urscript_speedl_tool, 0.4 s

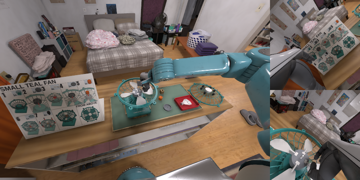R 48 369 373, -8 100 2, -23 -4 97, 3, tips 18 34 106, 18 60 108, 6 43 73. L -467 232 25, 0 100 0, 25 0 -97, 96, tips 15 12 123, 21 -106 124, 4 -106 125. Base. Head -14 46. Camera 549, 0 72 70, 100 0 0

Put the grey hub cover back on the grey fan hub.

speedl(in_tool([0.003, 0.001, -0.044, 0.00, 0.00, 0.00]), a=5) # right
rq_move(248) # right
set_thumb([0.000, 0.000, 0.000]) # right
set_index([0.000, 0.000, 0.000]) # right
set_middle([0.000, 0.000, 0.000]) # right
speedl(in_tool([0.000, 0.000, 0.000, 0.00, 0.00, 0.00]), a=5) # left
rq_move(0) # left
set_thumb([0.000, 0.000, 0.000]) # left
set_index([0.000, 0.000, 0.000]) # left
set_middle([0.000, 0.000, 0.000]) # left
set_base([0.000, 0.000, 0.000])
set_head([0.00, 0.00])
